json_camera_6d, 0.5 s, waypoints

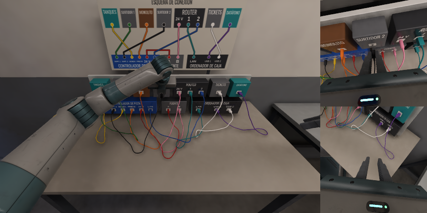R 551 64 498, -33 39 86, 82 -33 47, 30. L 7 -66 752, 0 32 95, 100 0 0, 13. Base. Head 0 36. Camera 589, 0 -81 -59
{"right": {"position": [0.551, 0.064, 0.498], "rotation": [-0.465, -0.861, 0.206, 0.820, -0.332, 0.466], "gripper": 0.030}, "left": {"position": [0.007, -0.066, 0.752], "rotation": [0.003, -0.947, 0.321, 1.000, 0.002, -0.003], "gripper": 0.013}, "base": [0.000, 0.000, 0.000], "head": [-0.002, 0.628]}

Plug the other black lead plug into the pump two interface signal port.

{"right": {"position": [0.551, 0.064, 0.498], "rotation": [-0.466, -0.861, 0.206, 0.820, -0.332, 0.466], "gripper": 0.030}, "left": {"position": [0.007, -0.072, 0.760], "rotation": [0.007, -0.947, 0.320, 1.000, 0.005, -0.008], "gripper": 0.000}, "base": [0.000, 0.000, 0.000], "head": [-0.003, 0.628]}
